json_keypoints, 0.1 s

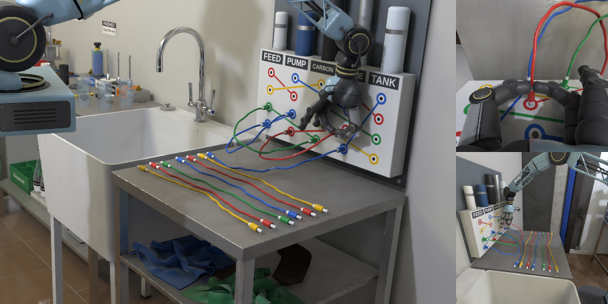R 918 18 988, 1 15 -99, -29 95 14, 0, tips 0 -13 156, 30 97 176, 0 10 159, -30 95 176. Base. Camera -33 -1335 1436, 40 87 -30, 91 -40 5
{"arm": {"points": [916.9, 0.4, 1107.1, 920.6, 8.8, 987.0, 914.8, 28.0, 989.8], "thumb": [0.0, -13.0, 156.1], "index": [30.3, 97.2, 175.7], "middle": [0.0, 10.5, 159.0], "ring": [-30.3, 95.1, 176.0]}, "base": [0.0, 0.0, 0.000]}

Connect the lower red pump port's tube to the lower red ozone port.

{"arm": {"points": [920.2, 2.3, 1107.9, 924.0, 10.8, 987.9, 918.2, 29.7, 990.7], "thumb": [0.0, 5.0, 144.6], "index": [30.3, 97.6, 175.6], "middle": [0.0, -20.7, 135.7], "ring": [-30.3, 94.7, 176.1]}, "base": [-0.1, 0.0, 0.000]}
